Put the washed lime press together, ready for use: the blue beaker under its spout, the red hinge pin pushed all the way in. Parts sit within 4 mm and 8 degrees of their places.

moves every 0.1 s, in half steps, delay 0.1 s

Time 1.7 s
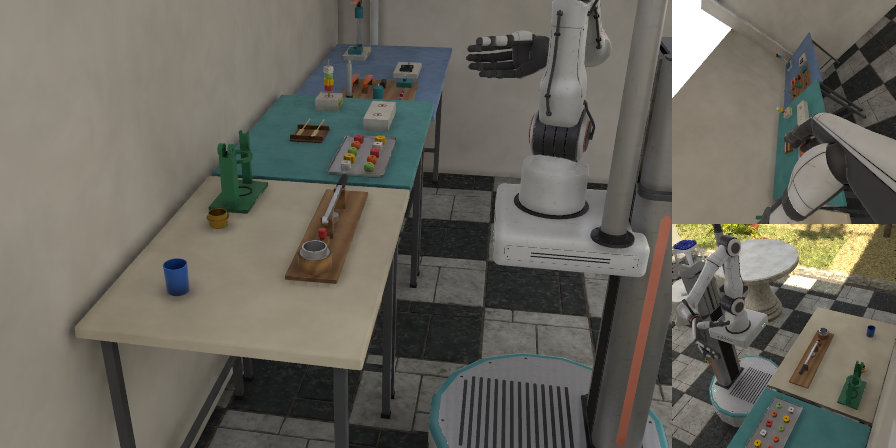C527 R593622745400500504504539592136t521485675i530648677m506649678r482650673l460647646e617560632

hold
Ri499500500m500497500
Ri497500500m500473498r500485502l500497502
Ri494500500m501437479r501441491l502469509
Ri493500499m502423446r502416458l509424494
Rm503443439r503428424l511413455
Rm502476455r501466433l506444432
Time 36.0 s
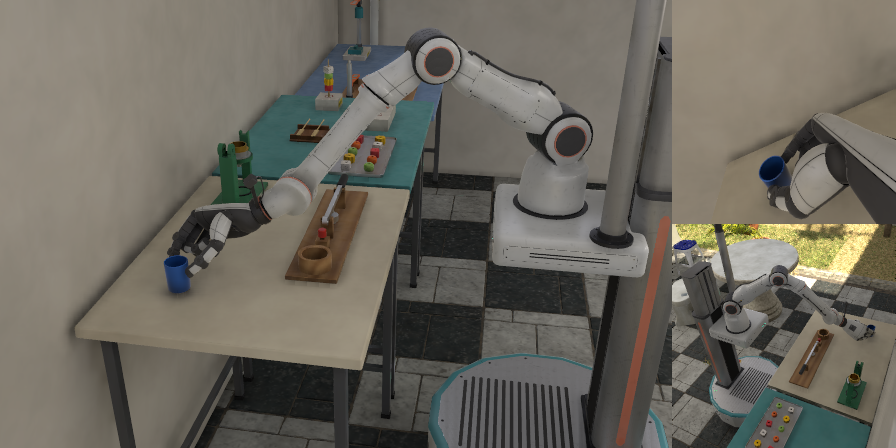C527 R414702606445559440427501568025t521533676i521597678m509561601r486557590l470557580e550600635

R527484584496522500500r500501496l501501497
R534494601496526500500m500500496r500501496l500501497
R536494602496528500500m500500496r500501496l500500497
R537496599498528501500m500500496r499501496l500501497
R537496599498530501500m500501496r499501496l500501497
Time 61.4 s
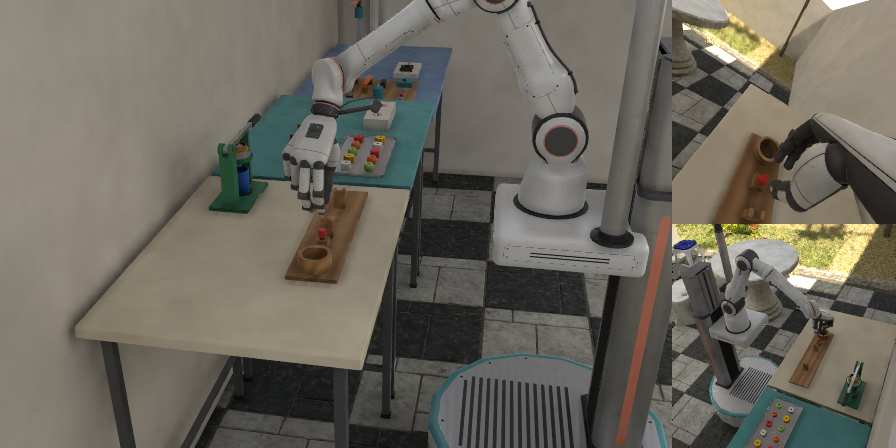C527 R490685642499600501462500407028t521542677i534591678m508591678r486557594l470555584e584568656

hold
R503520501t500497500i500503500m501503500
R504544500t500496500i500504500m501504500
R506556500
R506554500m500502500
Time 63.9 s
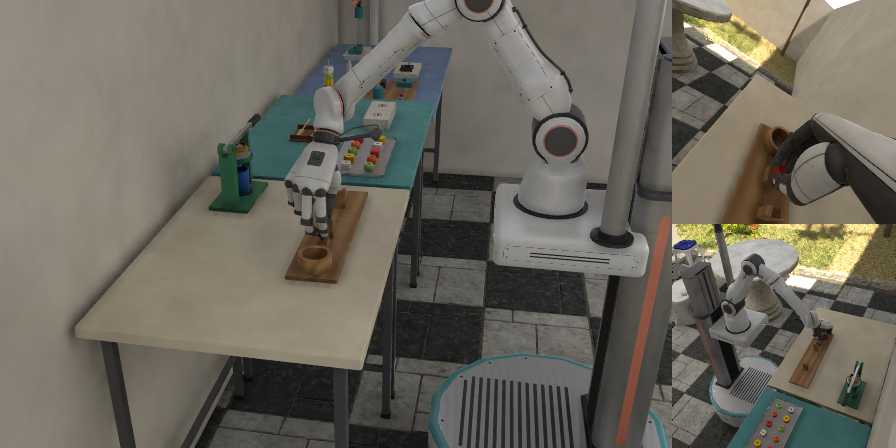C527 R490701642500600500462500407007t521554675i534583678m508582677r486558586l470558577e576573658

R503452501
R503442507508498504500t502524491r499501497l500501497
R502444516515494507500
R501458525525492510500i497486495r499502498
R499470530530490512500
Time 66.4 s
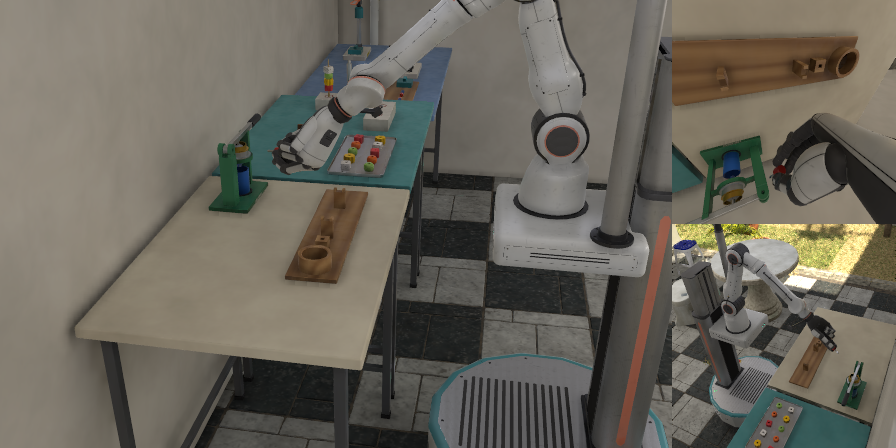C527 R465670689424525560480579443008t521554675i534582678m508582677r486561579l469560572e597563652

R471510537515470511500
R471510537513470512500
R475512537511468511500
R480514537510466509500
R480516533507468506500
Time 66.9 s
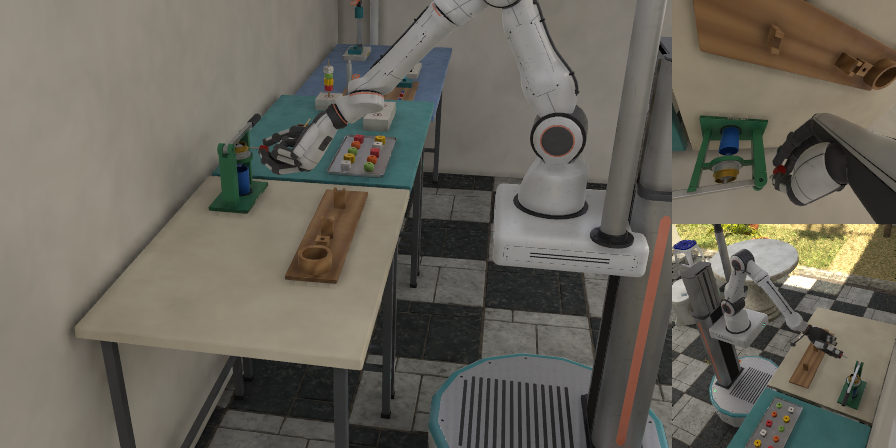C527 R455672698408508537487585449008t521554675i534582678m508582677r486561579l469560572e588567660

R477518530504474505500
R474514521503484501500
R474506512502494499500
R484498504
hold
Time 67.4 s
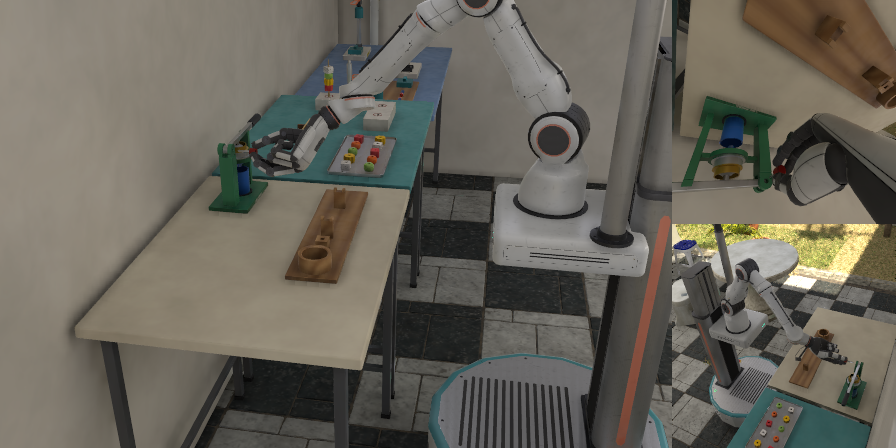C527 R448676704402504518494587451008t521554675i534582678m508582677r486561579l469560572e580573669

hold
R499496503501498502500
R495498504499496503500t501522492i496485494m500490496
R493498505498496501500
R493498503
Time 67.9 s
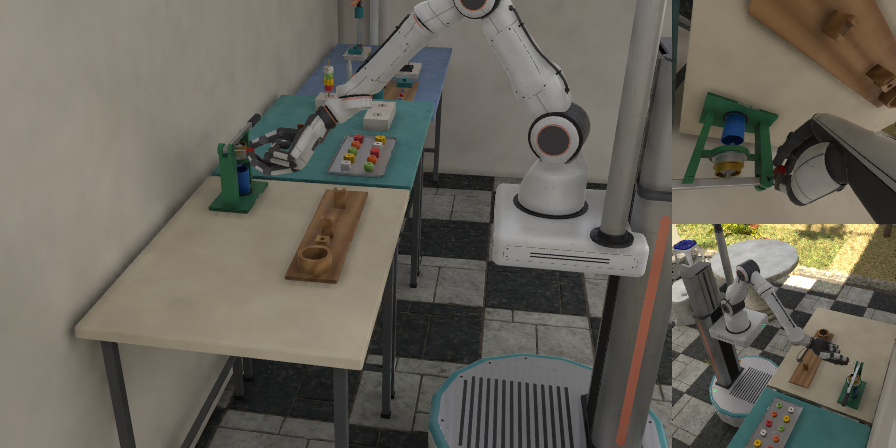C527 R446676704401503516495587450008t521554675i534582678m508582677r486561579l469560572e579574670

R494498502
R494498502
hold
R500498500
hold
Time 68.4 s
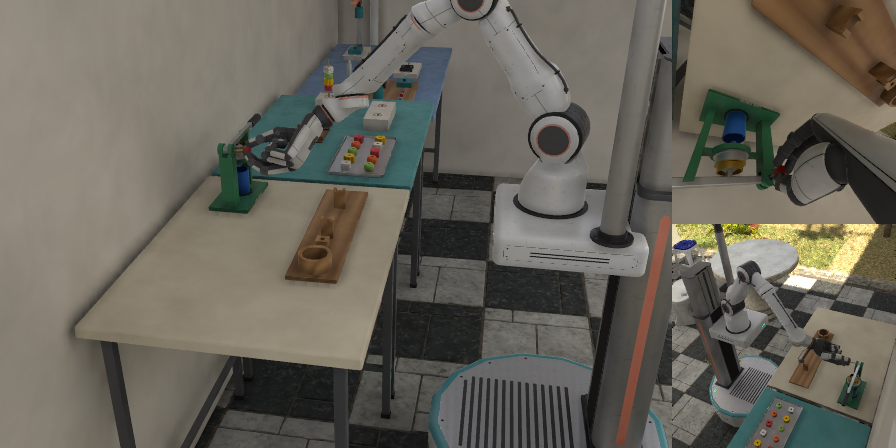C527 R444676705401503516495587450008t520553676i533582677m508583677r486561579l469560572e578575671

hold
R498498501t503526490i497483493m500488494
R494498502t503527489m500487494
R493498503
R491498504
hold
R492496501
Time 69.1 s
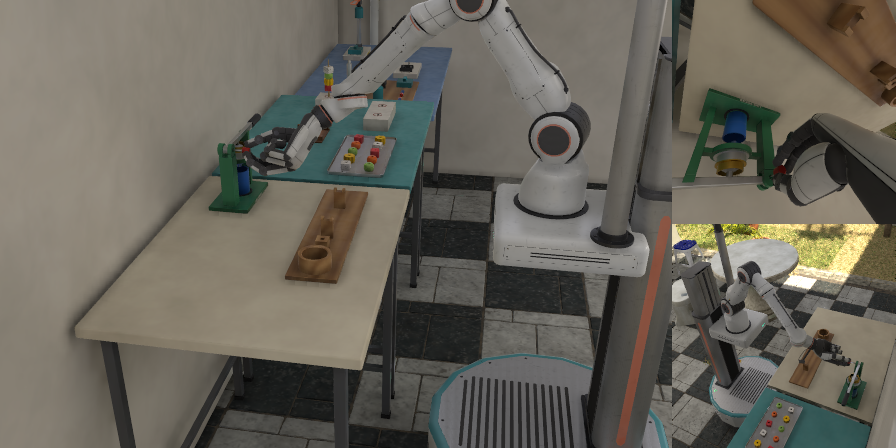C527 R443676705401503516495587450007t520554675i534582677m508582677r486561579l469560572e577576671

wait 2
R496496501t502520493i497487495m500490496
R498496501t501507498i499496499m500497499
R498496501t500499500i500501500m500501500
R500496500t500499500i500501500
Rt500498500i500502500m500502500
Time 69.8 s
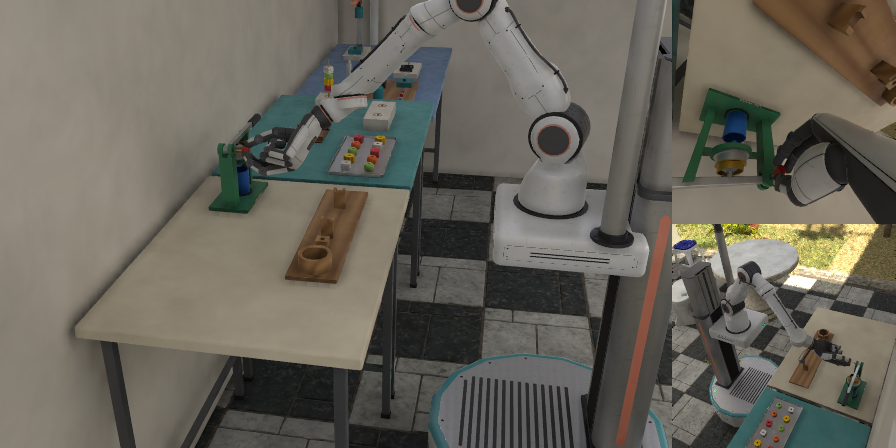C527 R443676705401503516495587450010t520552676i535583678m508584677r486561579l469560572e577576671

R506496500t500498500i500502500m500502500
R522496496t500493500i500506500m500506500r500499502l500499502
R538494492500502500500t501487500i500513499m500513500
R543480490496510501500t501482501i499518500m500517501r500497508l501497507
R541462491490518502500t501481501i499518501m500518501r500498505l501498504
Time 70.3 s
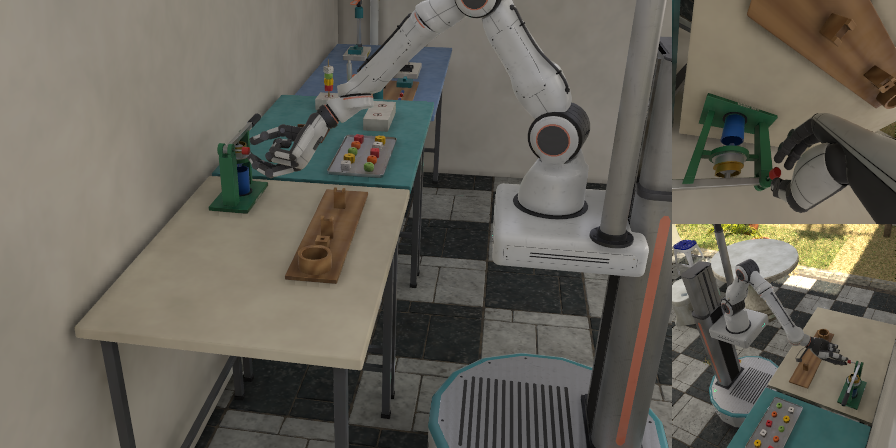C527 R449675704402503517494586450030t521542676i535593677m509594677r486560581l469559574e580574670

R535450491485526501500t500481501i499517501m500517501r500498509l501498508
R525446493483530500500t500481500i500516500m500517500r500499507
R517454494481530501500t500482500i500516500m500517500r500499507l501499506
R512462498479530501500m500510500r500500503
R506472500478530500500
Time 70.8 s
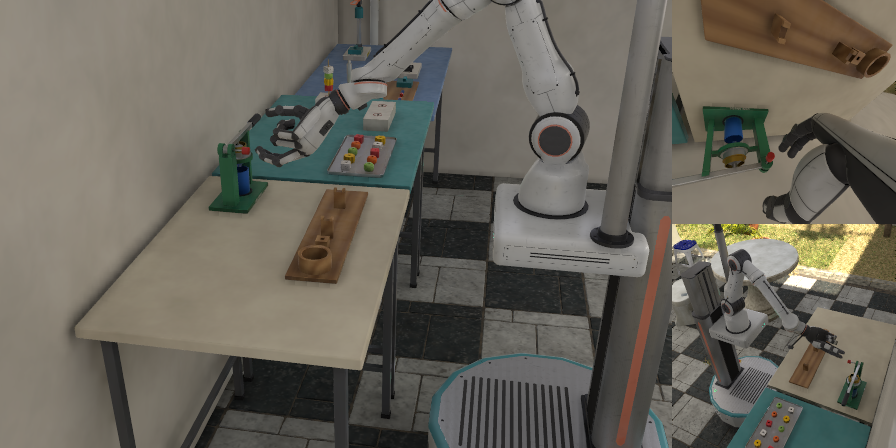C527 R456663703409507541479578441087t521513677i534621678m509622678r486557593l470555584e592566662

R500478504478530500500
R493488505477528500500
R491490504477528502500
R491492504477528502500
R491492504477528500500
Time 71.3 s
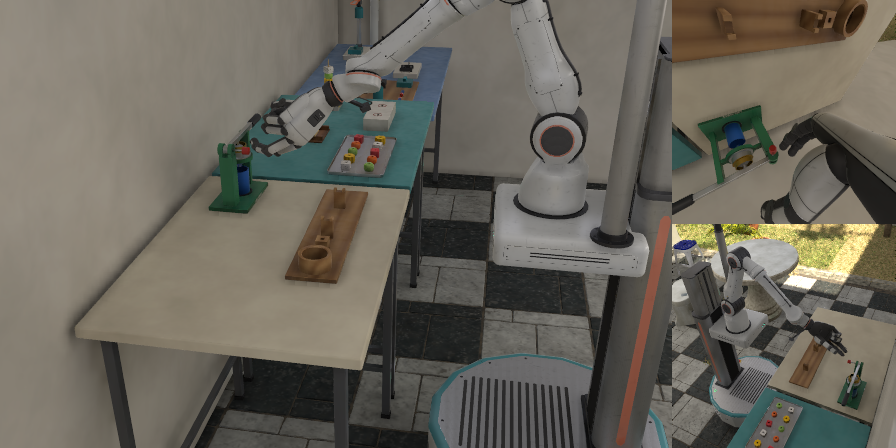C527 R456660705424518562461564434093t521509677i534624678m509623678r486557594l470555584e594564658

R489492504477528500500
R489492506477528502500
R491492505477528502500
R491490504475526503500
R493492503475526503500
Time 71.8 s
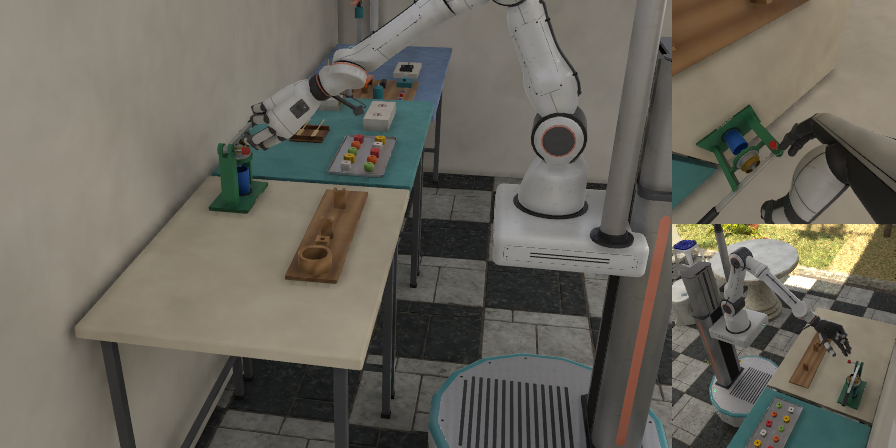C527 R454659707442533575442548434093t521509677i534624678m509623678r486557594l470555584e592565657

R493494503475526501500
R492494501475526503500
R492494501475526503500
R493492503475526503500
R493494503475526503500
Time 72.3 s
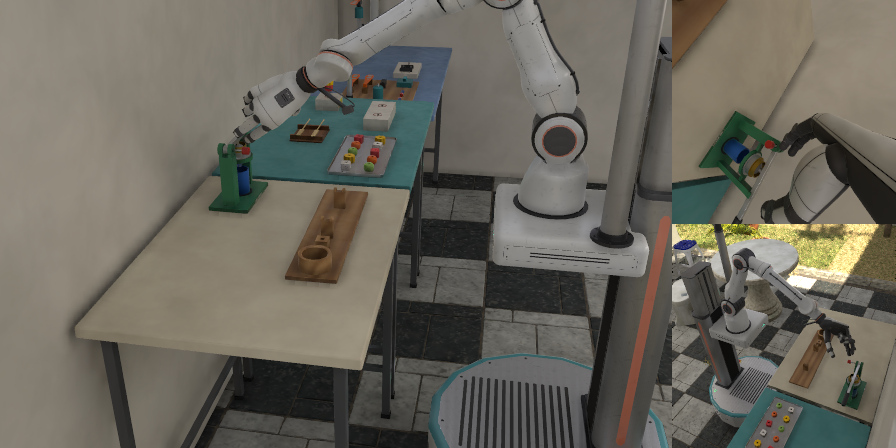C527 R452659708461551577425531441093t521509677i534624678m509623678r486557594l470555584e588566656

R492496501475526503500
R492496501475524503500
R492494501474524504500
R492496501474524504500
R491496499474526504500
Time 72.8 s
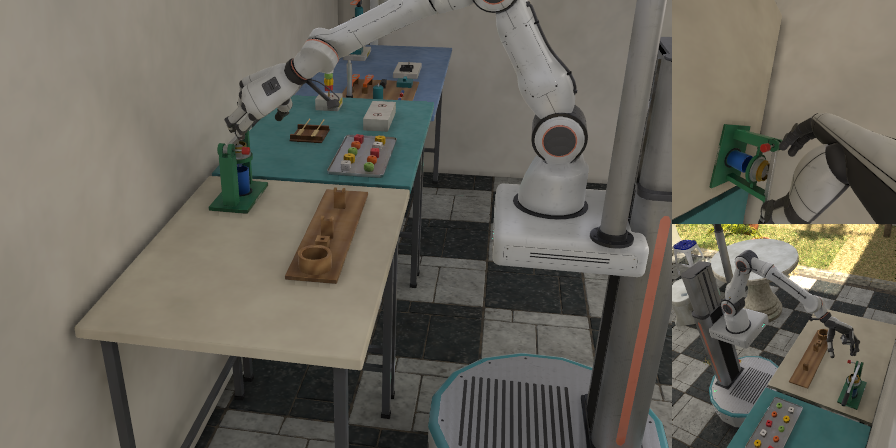C527 R450660708478569569412516455093t521509677i534624678m509623678r486557594l470555584e584568657

R493496498475526503500
R493498498473524502500
R491496499473524502500
R492496501474524504500
R492498501475524503500
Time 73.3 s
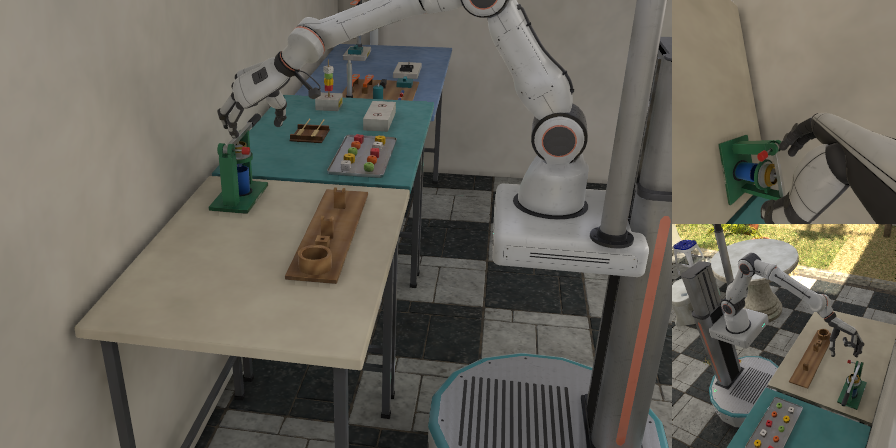C527 R448660706492585553403506475093t521509677i534624678m509623678r486557594l470555584e580571659

R488496502473524502500
R484498502473524502500
R478500504474524504500
R475504503474522504500
R471506507472522504500
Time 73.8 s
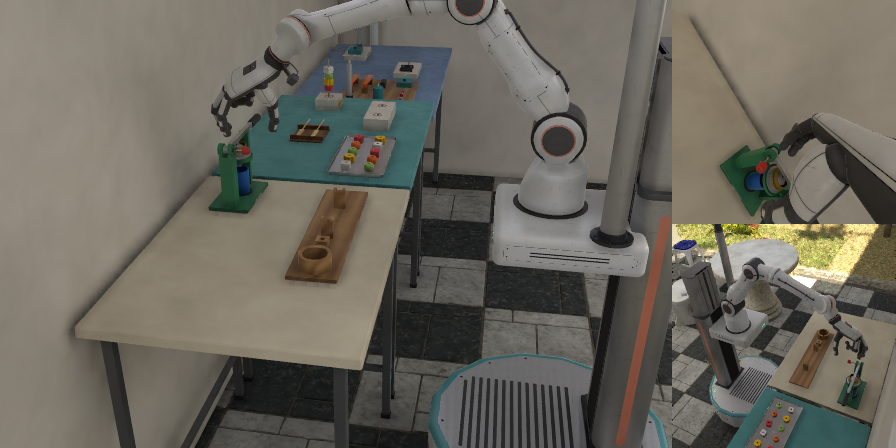C527 R443661705500595530400501498093t521509677i534624678m509623678r486557594l470555584e574576662

R467506508472522504500
R464508507472522504500
R466508506474520504500
R477508507480516503500
R484504504486510503500
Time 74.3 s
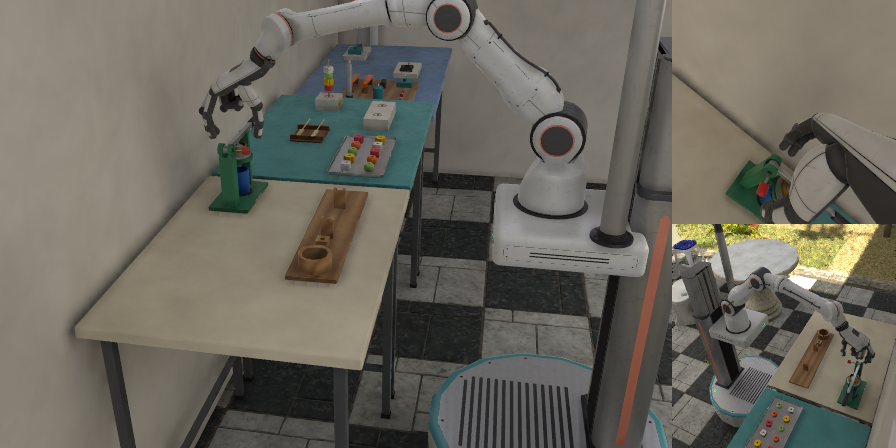C527 R434664706501600504402501518093t521509677i534624678m509623678r486557594l470555584e564585668

R494500500494504502500
hold
hold
R502512499
R502526499501502502500
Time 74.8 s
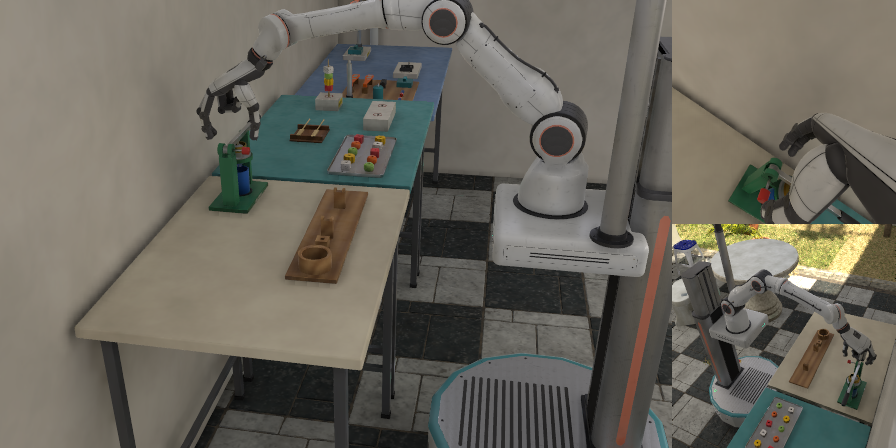C527 R432664706500600500402500521093t521509677i534624678m509623678r486557594l470555584e562588669

R502536499
R504534499
R504532500500500500500
R504524500
R502512499
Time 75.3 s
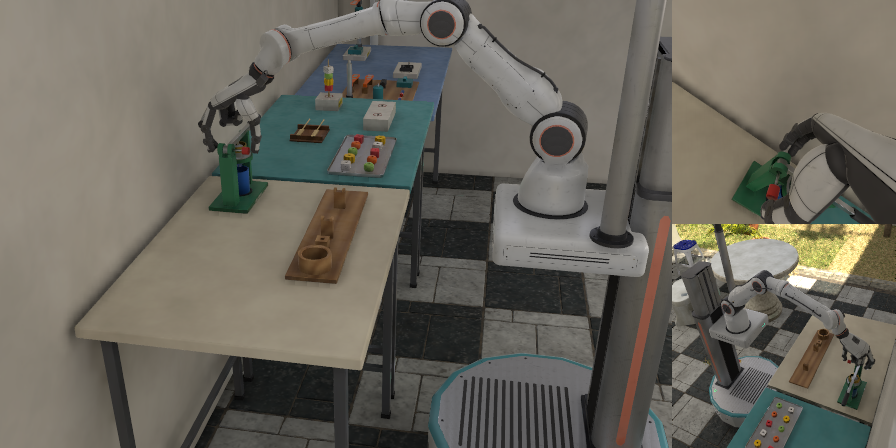C527 R432674706500600500402500522093t521509677i534624678m509623678r486557594l470555584e561589670

R502502499
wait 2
Rt500505500i500496500m500495500
R502500499
R502498499t500505500i500496500m500495500
Rt500504500i500496500m500495500
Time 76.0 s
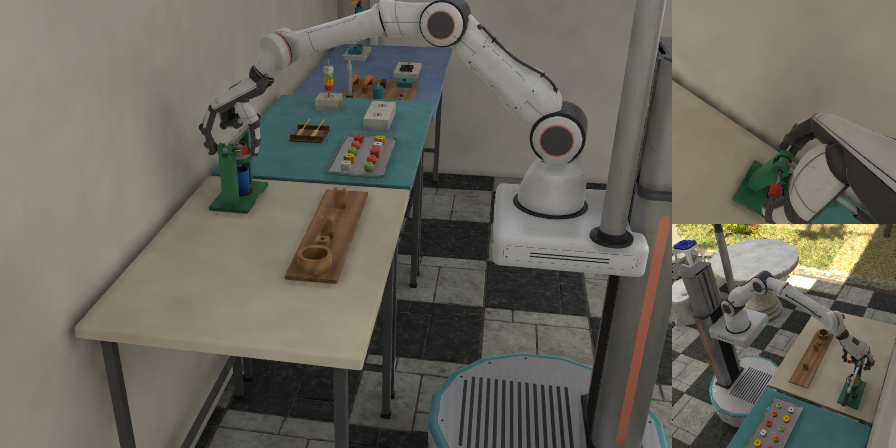C527 R432675706500600500402500522087t521512677i534621678m509620678r486557594l470555584e561589670

Rt500504500i500495500m500495500
Rt500499500m500495500
R500496500i500495500m500495500
R498496501i500495500m501500500
R496498501i500495500
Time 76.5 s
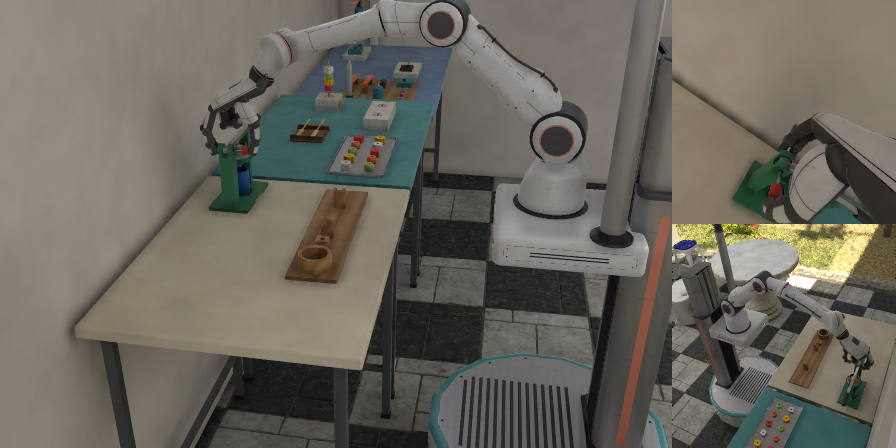C527 R432675705500600500402500522080t521513677i534615678m509614678r486557594l470555584e561589670

R496498501t500502500i500500499m500499499
R496498501t501513499i499497499m500493498r500500498l500500499
R494498502t501527498i499490499m499486497r500500496l501501497
R494498502t503542494i498482498m499482496r500500496l501501496
R493498503t503545493i499483498m499483496r500500496l501501496
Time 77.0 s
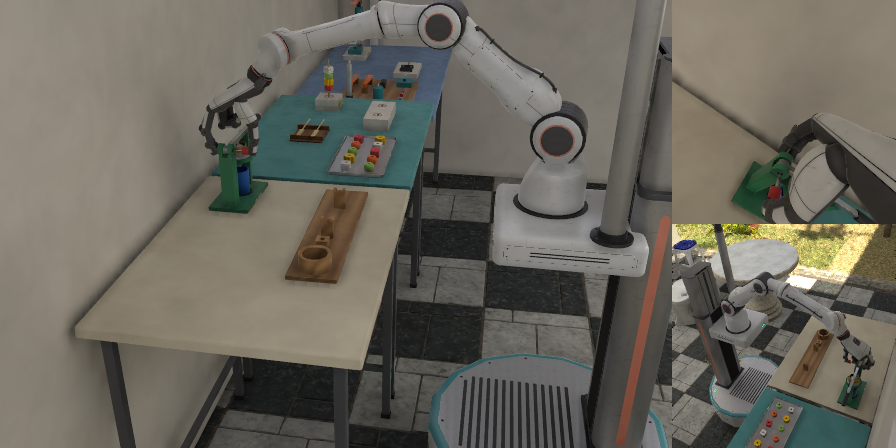C527 R431675706500600500402500522076t521512677i533609677m509609677r486557592l470556583e560591670

R494496502t502542491i499479496m500479495r500500496l501501496
R498496501t501532491i499477495m500477494r500500496
Rt500532491i498477495m500477494r500501496l500501497
R500496500t500533491r500501496l500501497
R502496499r500501496l500501497
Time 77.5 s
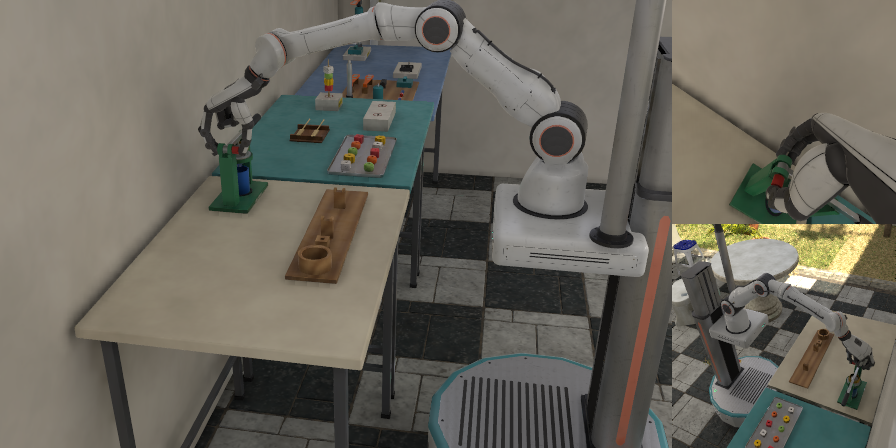C527 R429675706500600500402500522049t523530676i533600677m509600677r486558586l470557577e558592670

Rt501536490r499501496l500501497
Rt501536490m499480493l500501497
Ri498481495r499502498
Rr500502498l500501499
Rt501536490r500502499
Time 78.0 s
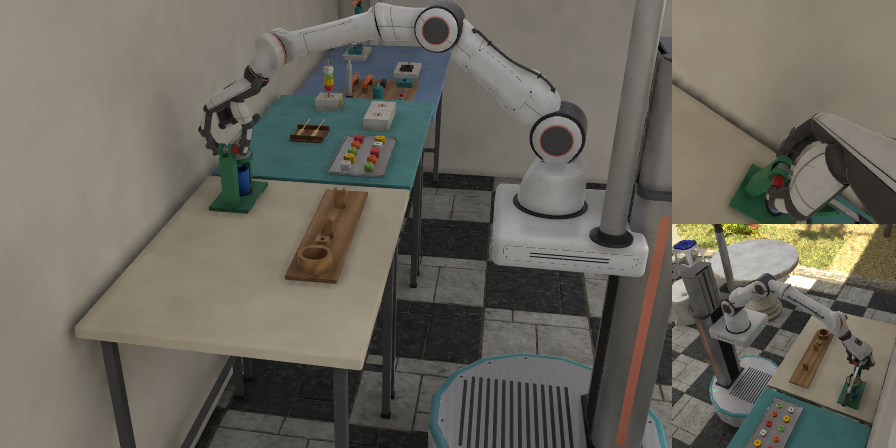C527 R429675706500600500402500522049t522530676i533599677m509599677r486560580l469559572e558592670

Rt500522495i499488497m499488496
Rt500504500i500498500m500498500r500499500l500499500
R503494501t500499500i500501500m500501500r500499501
Rt500499500i500502500m500501500
R502488499t500499500i500502500m500502500
R502468499t500498500i500502500m500502500
R502444499t500494500i500507500m500508500r500499503l501499503
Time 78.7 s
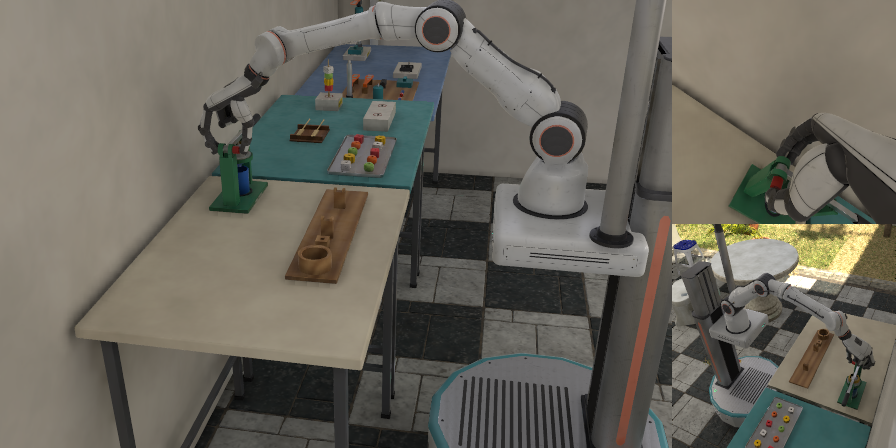C527 R429673706500600500402500522054t522526677i533602678m509602678r486560580l468559572e559592670

R503426501t499493500i500509500m500510500r500496505l501499505
R502426499t499495500i500508500m500508500r500498509l502496506
R502438499r500500506l501498507
R502460499r500500504l500500504
R502478499t500501500r500500503l500501504
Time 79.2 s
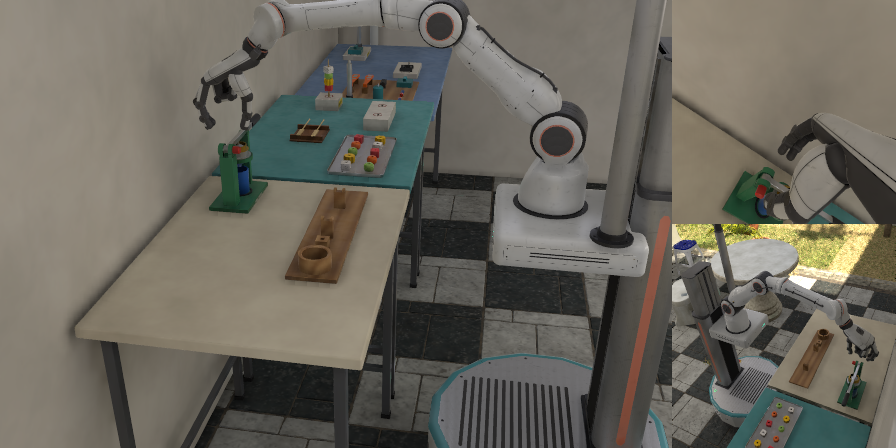C527 R429656706500600500402500522071t522520677i533611678m509612678r486557589l470555580e560590670

Rt500501500r500500503
Rr500500503
Rr500500502l501499502
hold
R503498501
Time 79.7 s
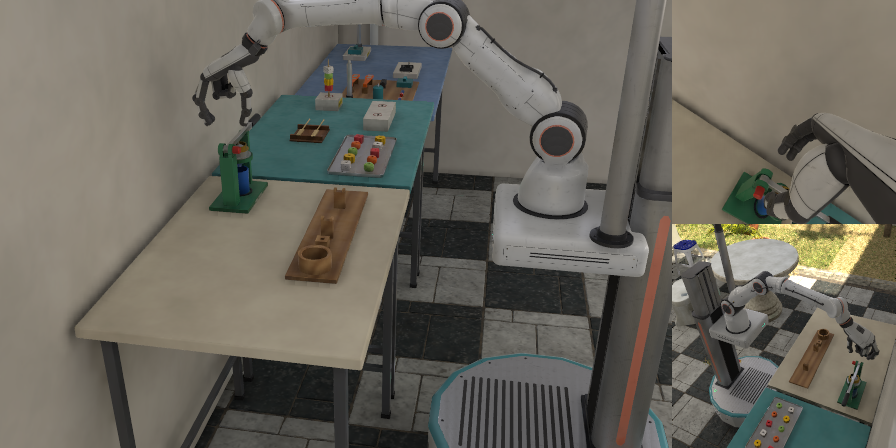C527 R429655706500600500402500522070t522521677i533612678m509612678r486557593l470556584e560590670

hold
hold
hold
hold
hold
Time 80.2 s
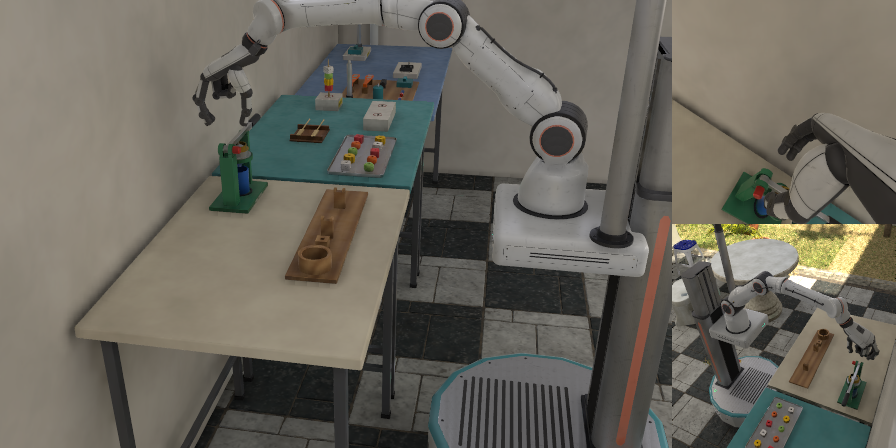C527 R429655706500600500402500522070t522521677i533612678m509612678r486557593l470555585e560590670

done
